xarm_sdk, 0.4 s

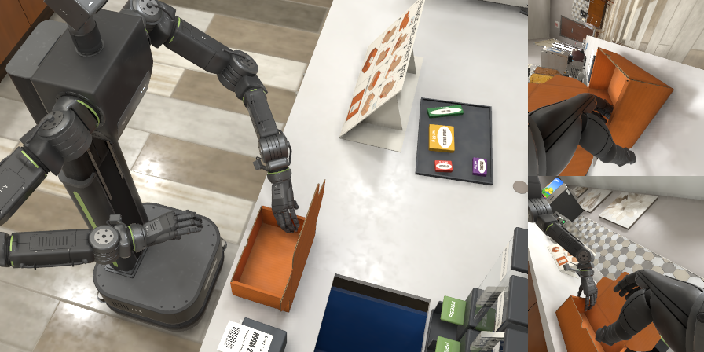R 365 -262 1102, 50 41 -76, 59 49 65, 62, tips 13 2 105, 18 76 105, 4 77 105, -10 77 102, -23 78 91. L 575 -77 951, 51 1 -86, -2 100 0, 63, tips 12 -4 105, 17 -80 106, 3 -79 106, -11 -78 103, -23 -76 91. Base. Camera 789 -849 2323, -20 53 -83, 95 30 -3
right.set_servo_cartesian([364.8, -261.7, 1102.0, 139.8, 0.1, 129.6])
right.set_gripper_position(652)
right.move_thumb(12.5, 2.0, 104.5)
right.move_index(17.9, 76.0, 105.3)
right.move_middle(3.5, 76.8, 104.8)
right.move_ring(-10.3, 77.0, 102.3)
right.move_little(-23.3, 78.1, 90.5)
left.set_servo_cartesian([575.2, -76.5, 951.2, -179.9, 30.4, -179.0])
left.set_gripper_position(667)
left.move_thumb(12.1, -4.0, 105.2)
left.move_index(17.4, -80.1, 105.9)
left.move_middle(3.2, -79.5, 105.7)
left.move_ring(-10.7, -78.4, 102.5)
left.move_little(-23.0, -75.6, 91.0)
base.move(0.0, 0.0, 0.0)

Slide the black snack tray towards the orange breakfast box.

right.set_servo_cartesian([364.3, -261.5, 1102.0, 139.8, 0.1, 129.6])
right.move_thumb(12.6, 2.1, 105.0)
right.move_index(17.9, 76.2, 105.3)
right.move_middle(3.6, 76.7, 104.8)
right.move_ring(-10.4, 77.6, 102.3)
right.move_little(-23.4, 78.3, 91.1)
left.set_servo_cartesian([562.6, -25.9, 1019.5, -177.2, 29.2, -172.8])
left.set_gripper_position(850)
left.move_thumb(13.1, 10.0, 103.2)
left.move_index(17.4, -88.3, 104.6)
left.move_middle(3.2, -89.6, 105.6)
left.move_ring(-10.8, -90.1, 102.6)
left.move_little(-24.1, -87.7, 86.1)
base.move(0.0, -0.1, 0.0)
